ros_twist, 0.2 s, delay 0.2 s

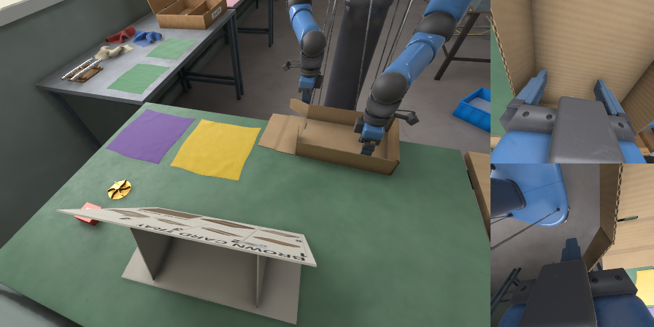R 258 -154 27, 0 0 -100, 100 -6 0, 0. L 452 57 15, 0 1 -100, -100 5 0, 94. Base. Camera 1029 -94 578, -59 -27 -76, -32 94 -9

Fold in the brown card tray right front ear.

right_twist: {linear: {x: 0.029, y: -0.071, z: 0.003}, angular: {x: 0.00, y: 0.00, z: 0.00}}
right_gripper: {position: 0.000}
left_twist: {linear: {x: 0.000, y: 0.000, z: 0.000}, angular: {x: 0.00, y: 0.00, z: 0.00}}
left_gripper: {position: 0.094}
cmd_vel: {linear: {x: 0.000, y: 0.000}, angular: {z: 0.00}}
